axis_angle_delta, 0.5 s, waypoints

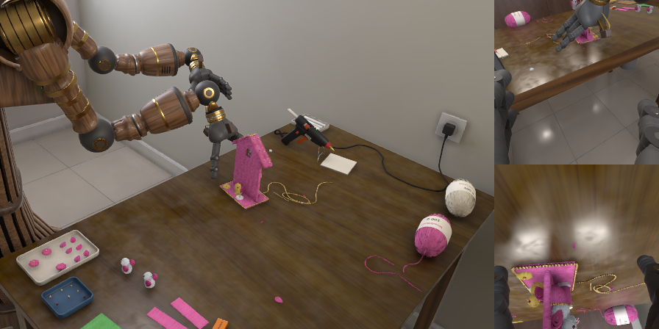R 598 -296 35, 26 -46 -85, 93 37 8, 126, tips 0 -83 142, 23 103 129, 0 72 147, -23 101 131. L 638 50 107, -3 -96 -29, -98 9 -20, 126, tips 0 76 145, 23 -74 147, 0 -74 146, -23 -74 146. Camera 69 -1421 814, 39 76 -53, 91 -40 9

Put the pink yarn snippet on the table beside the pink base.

right position: -5.7 -0.3 1.6; rotation: 0.09 0.12 0.99 15.0; gripper: 12.6; thumb: 0.0 0.7 0.3; index: 0.0 0.0 0.0; middle: 0.0 0.2 0.0; ring: 0.0 0.2 -0.2
left position: 0.0 0.0 0.0; thumb: 0.0 0.0 0.0; index: 0.0 0.0 0.0; middle: 0.0 0.0 0.1; ring: 0.0 0.0 0.1
